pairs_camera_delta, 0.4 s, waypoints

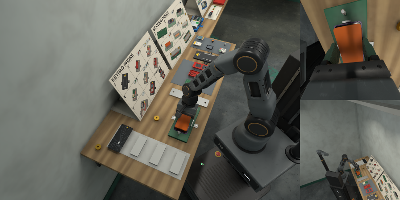R 178 101 1158, -10 81 58, -91 -32 28, 63. Base. Camera 1035, -2 -61 -79

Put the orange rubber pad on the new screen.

position x=+0 y=+5 z=+6 grip=-5 | base forward=+0 left=+0 turn_left=+0.0
